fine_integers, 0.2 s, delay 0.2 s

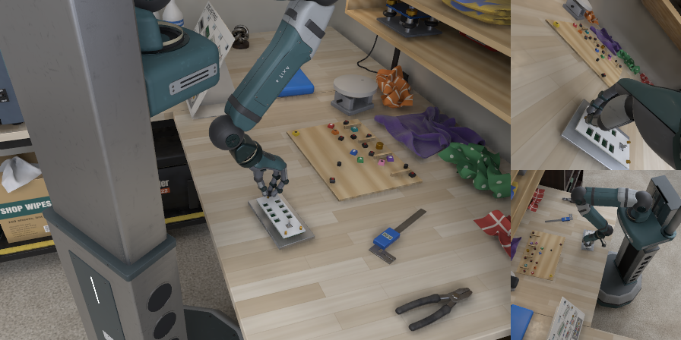R 289 -105 48, 0 0 -100, 88 -47 0, 2, tips 16 39 125, 24 56 125, 5 58 125. Base. Camera -430 -616 761, 64 49 -59, 62 -79 2
28932,-10465,4824,-26901,-16221,28,225,1606,3946,12456,2386,5574,12511,547,5770,12497,0,0,0

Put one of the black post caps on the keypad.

28966,-10482,4252,-26896,-16226,20,0,1555,4792,12117,2296,5212,12347,552,5269,12298,-2,0,-3
